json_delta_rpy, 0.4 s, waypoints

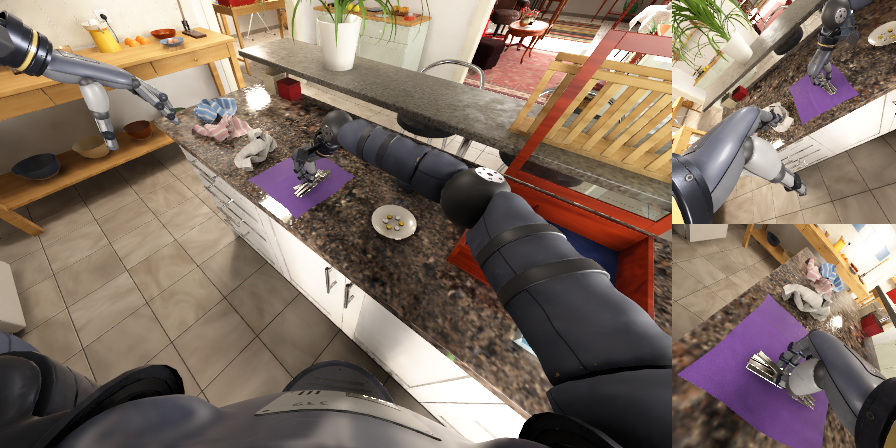R 642 148 29, 0 0 -100, 53 85 0, 5, tips 15 35 125, 21 57 125, 5 54 125, -11 52 121, -28 53 109. L 500 420 253, 0 0 -100, -85 52 0, 96, tips 15 12 123, 21 -106 124, 4 -106 125, -13 -107 122, -28 -104 102. Base. Head 6 52. Camera 125 8 482, 62 6 -78, 10 -100 0

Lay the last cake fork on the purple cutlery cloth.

{"right": {"position": {"x": -0.5, "y": 0.4, "z": -5.1}, "grip": 0.00, "thumb": {"thumb_x": -1.9, "thumb_y": 14.6, "thumb_z": -4.6}, "index": {"index_x": -0.4, "index_y": -6.1, "index_z": -2.1}, "middle": {"middle_x": -0.2, "middle_y": -6.8, "middle_z": -2.9}, "ring": {"ring_x": 0.1, "ring_y": -0.7, "ring_z": -0.3}, "little": {"little_x": 0.1, "little_y": 0.5, "little_z": 0.0}}, "left": {"position": {"x": -0.2, "y": -0.2, "z": 0.2}}, "head": {"pan": -0.1, "tilt": 0.0}}
